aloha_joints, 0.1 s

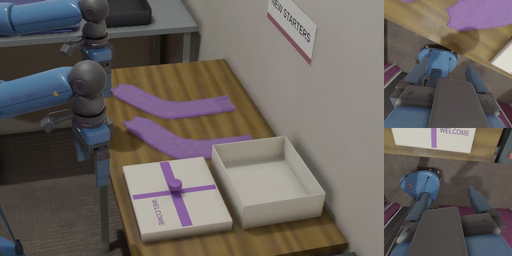R joints 48 -6 121 0 -115 -48, 282 -441 979, 0 0 -100, 0 -100 0, 94. L joints -39 20 84 0 -105 39, 451 -82 959, 0 0 -100, 0 -100 0, 94. Torso joints 801. Base. Camera -138 -1495 1842, 45 70 -56, 86 -51 4
[-0.674, 0.355, 1.469, 0.000, -1.825, 0.674, 1.00, 0.834, -0.099, 2.109, 0.001, -2.009, -0.832, 1.00, 0.801, 0.000, 0.000, 0.000]

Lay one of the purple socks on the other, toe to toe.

[-0.672, 0.360, 1.461, 0.001, -1.822, 0.673, 1.00, 0.831, -0.096, 2.103, 0.000, -2.008, -0.829, 1.00, 0.800, 0.016, -0.001, -0.012]
